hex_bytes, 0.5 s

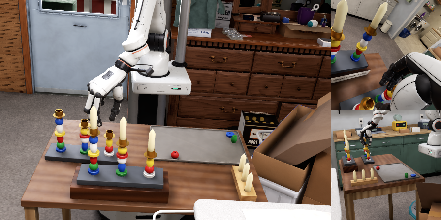R -170 692 1269, -3 100 -2, -76 -4 -64, 41, tips 21 35 177, 34 98 179, 8 98 178, -14 57 94, -30 55 84. Camera 874, 4 45 89, 100 -8 0

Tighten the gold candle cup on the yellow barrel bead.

87F7698EE80D8007D0B25800800800800800800800800800800800800800800800
